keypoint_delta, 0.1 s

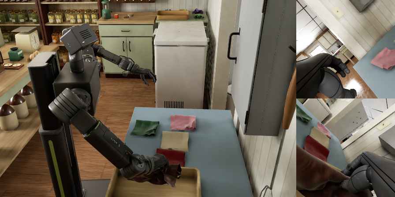R 32 788 867, 35 92 20, 54 -37 75, 0, tips 12 31 105, 21 39 105, 5 41 105, -8 36 47, -18 35 43. L -3 749 1605, 47 87 -16, -83 50 26, 34, tips 12 -16 104, 20 -62 106, 5 -63 105, -8 -34 55, -18 -33 50. Base. Camera 1675, -1 47 88, 100 3 0

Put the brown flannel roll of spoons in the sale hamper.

R499512484501496522496494524t504530486i494488494m498488492r500499500l501499500 L500500500496502502504498499t500500500i500499500m500500500r500500500l501501500 B500500500
